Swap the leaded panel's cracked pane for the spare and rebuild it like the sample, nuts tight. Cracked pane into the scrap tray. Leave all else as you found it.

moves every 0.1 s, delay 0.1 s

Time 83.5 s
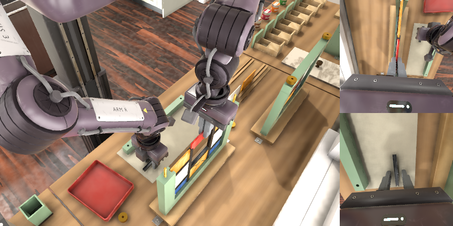C551 R486690350500600500576500435028e452569306 L523628340500600500425500566003e551528403

R501474500 L507480524e510481519
R505461499 L509495534
R510452498 L511509541
R514450495 L513517545
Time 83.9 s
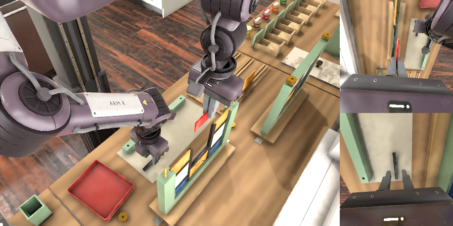C551 R488676350500600500576500435028e452561301 L526622352500600500425500566003e557523415

R518450494e506472490 L514521546
R519451494e508472493 L513523545
R519451493e506473494 L513524544
R520451492e506474496 L512526543
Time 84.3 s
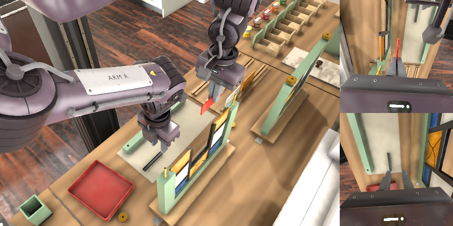C551 R496654347500600500576500435028e454548297 L533631372500600500425500566003e562528432

R521452492e507474498 L511527543
R523454491e509470500 L512528542
R526458490e513464504 L512528541e497516536
R530466489e514471508 L512529541e495519540
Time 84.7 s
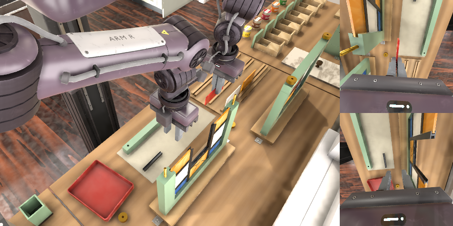C551 R506633343500600500576500435028e458534297 L539644391500600500425500566003e562533449

R531478489500501500500e512489509 L511529541e492519540
R527498490e512504510 L511530540e490517536
R519516492 L511530539e488516533
R508529495 L511530539
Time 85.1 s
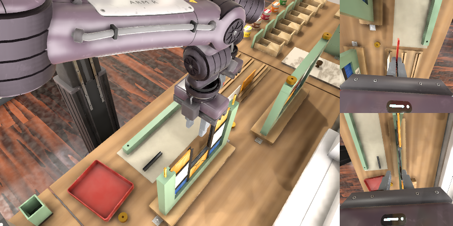C551 R520628338500600500575501434028e463534301 L544658409500600500425500566003e558541467

R500537498 L510531538e490509521
R498540500 L509534534e492512513
R498540500 L507534529
R498540499 L504527518
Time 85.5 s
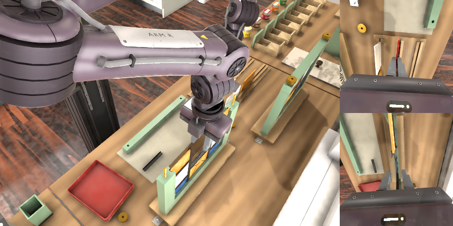C551 R521645338499600500575501434028e465543304 L549673425500600500425500566003e554546473

R499537500 L501518507
R499528500 L500508501
R498518500
R498508500
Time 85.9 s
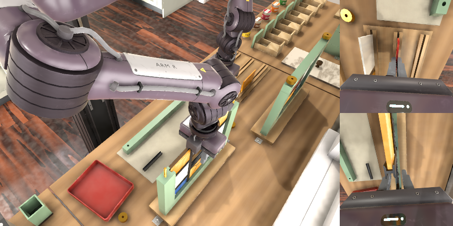C551 R521659338499600500575501434028e466551307 L550680428500600500425500566003e554548472

hold
L498499501
hold
hold
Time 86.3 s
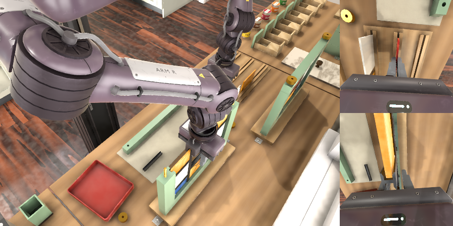C551 R521661338500600500575500434028e466551308 L550680429500600500425500566003e554548472

hold
R498499499 L498499499
hold
R498499499 L499499499
hold
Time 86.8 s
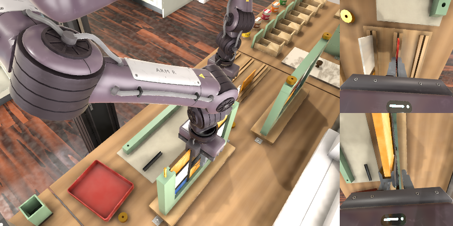C551 R521660337500600500575500434028e466551307 L550680428500600500425500566003e554548472

hold
R498499500500500500472
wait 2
L498499500
hold
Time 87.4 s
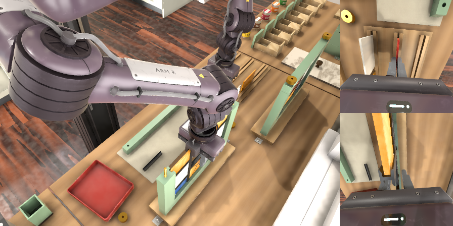C551 R521660337500600500575500434015e465551307 L550680428500600500425500566003e554548472

hold
hold
L499500500
L499502501
L499505501
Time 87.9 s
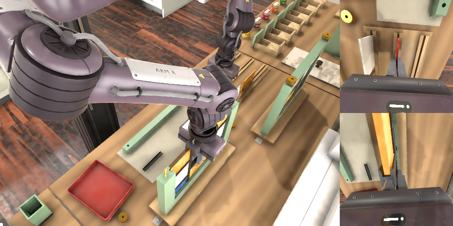C551 R521660337500600500575500434008e465551307 L550680428500600500425500566003e554548472

L499507500500499500500
L499508499
L498508500
L498505500
